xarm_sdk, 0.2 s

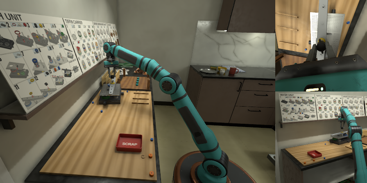R 798 -450 213, -5 14 -99, 93 36 0, 29. Camera 575 646 579, 1 -91 -42, -100 -2 2
arm.set_servo_cartesian([797.9, -449.8, 213.4, 180.0, -8.7, 111.4])
arm.set_gripper_position(226)

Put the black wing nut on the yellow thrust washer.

arm.set_servo_cartesian([798.2, -451.9, 210.7, 180.0, -8.7, 111.4])
arm.set_gripper_position(154)
